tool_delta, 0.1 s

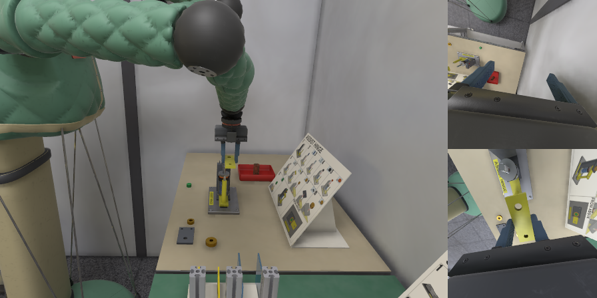R 34 382 978, 0 100 0, 100 0 3, 35. L -314 -39 1563, 0 100 0, -2 0 100, 110. Base. Camera 602, 1 33 94, 100 -3 0

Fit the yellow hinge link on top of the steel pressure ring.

R552489501500500500465 L500501500 B500500500
